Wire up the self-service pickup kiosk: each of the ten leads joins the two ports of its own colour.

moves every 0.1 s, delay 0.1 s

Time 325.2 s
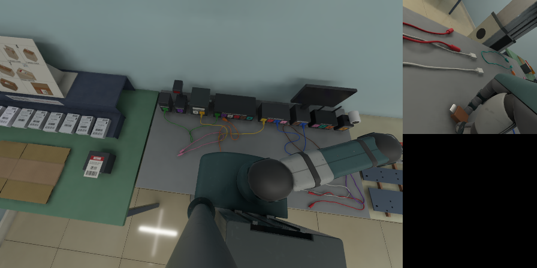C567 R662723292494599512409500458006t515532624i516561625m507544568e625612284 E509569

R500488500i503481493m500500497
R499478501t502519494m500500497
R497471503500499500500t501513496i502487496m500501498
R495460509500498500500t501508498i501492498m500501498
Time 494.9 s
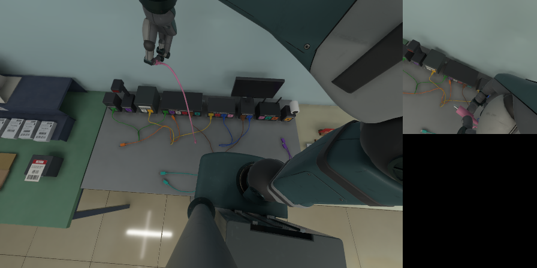C567 R467574328469583453524555580000t518535606i519555608m506545563e541527264 E509569

R518546501496505497500
R508532501
R504515501
R503517501501501500500
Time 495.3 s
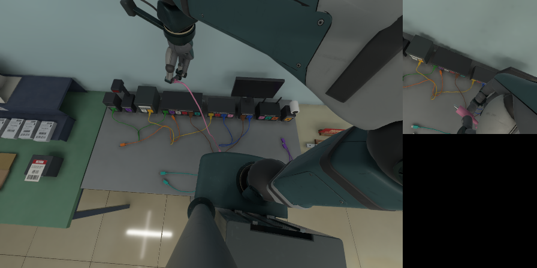C567 R476591328470581450534558574000t519535606i519555608m506545563e543527263 E509569

R503531502501501501500t500509496i502490494
R507544504502503501500t500505498i501494496
R512551507502505502500t500507497i501493495
R519552511502508501500t501508496i502491494
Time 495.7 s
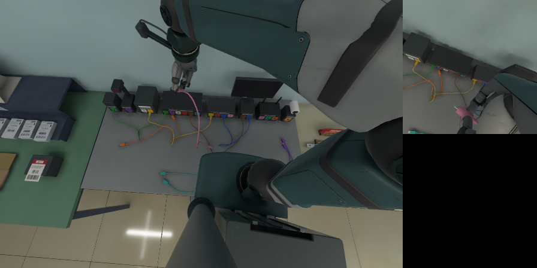C567 R478605329467581452536558573001t518534606i519556608m506545563e542527263 E509569

R525550514501510501500t501510496i502490494
R530546518501512501500t501511495i503489493
R532540518501513501500t501512494i503488492
R524525513501510501500t501513494i503487491
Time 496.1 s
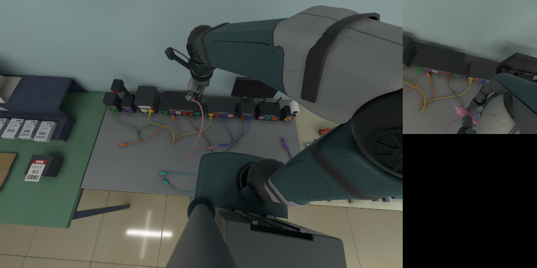C567 R488625335460582459546557568000t518535606i519556608m506545563e540527266 E509569

R513512507500505500500
R513510507500505500500
R520517510500508500500t500509496i502490494
R531526515501512501500t500505498i501493496
